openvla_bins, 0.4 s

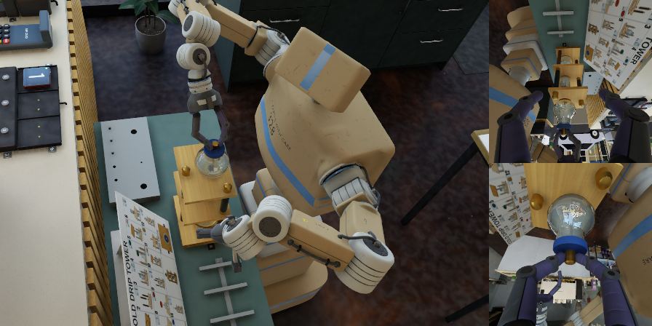R -80 -54 1252, 20 91 36, 87 -34 37, 12, tips 0 -15 145, 0 13 146. L -55 159 1139, -24 5 97, -96 14 -25, 90, tips 0 54 146, 0 -53 147. Base. Camera 1436, 13 -54 -83

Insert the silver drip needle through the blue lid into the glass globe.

128 128 128 128 128 128 28 128 115 133 128 147 136 128 128 128 128 128 128 183 128 128 128 128 128 128 128 128 128
